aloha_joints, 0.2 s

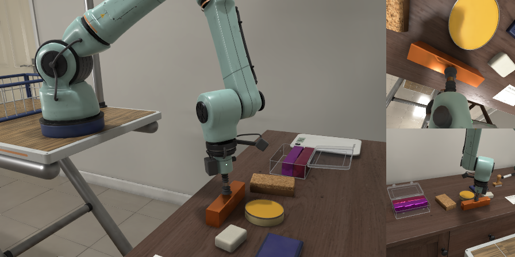R joints -24 51 -19 113 51 18 100, 724 -44 43, 10 0 -99, 68 -73 7, 0. Camera 996 -682 395, -47 84 -27, 88 48 -3
[-0.412, 0.886, -0.335, 1.978, 0.886, 0.308, 1.751, 0.00]

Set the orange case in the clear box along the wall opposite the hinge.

[-0.397, 0.900, -0.319, 1.971, 0.895, 0.293, 1.740, 0.00]
